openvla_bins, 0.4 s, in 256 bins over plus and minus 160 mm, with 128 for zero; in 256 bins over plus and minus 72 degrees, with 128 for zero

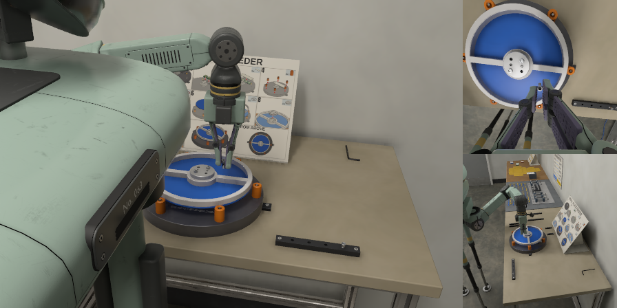R -17 8 973, -3 89 45, 100 5 -4, 9. Base. Camera 589, 4 -89 -45

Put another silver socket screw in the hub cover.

102 130 145 129 106 117 11 128 128 128
